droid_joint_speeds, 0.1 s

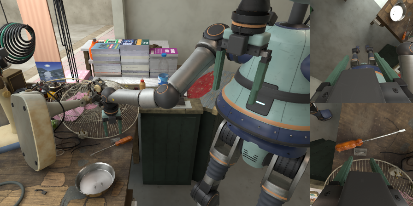R joints 60 -1 98 75 113 70 41, 358 -539 44, -5 -12 -99, 87 -49 1, 54. L joints 129 12 -94 91 128 -94 79, 348 -2 483, 0 0 -100, 0 -100 0, 80. Torso joints 392. Camera 786 185 723, -59 -61 -53, -72 70 1

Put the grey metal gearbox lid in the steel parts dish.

[-0.07, -0.09, 0.03, -0.02, 0.05, -0.08, -0.03, 0.32, 0.00, 0.00, 0.00, 0.00, 0.00, 0.00, 0.00, 0.00, 0.000]
